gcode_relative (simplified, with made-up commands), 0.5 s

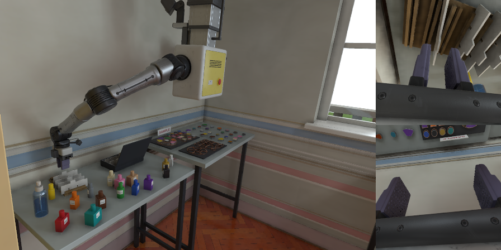R 281 -300 1442, 0 0 -100, 0 100 0, 94. L 420 585 927, 0 0 -100, -100 6 0, 24. Base. Camera -643 1210 1476, 48 -84 -26, -85 -52 7

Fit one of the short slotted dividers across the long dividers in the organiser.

T2 G91 G1 X-0.1 Y-0.3 Z-22.7
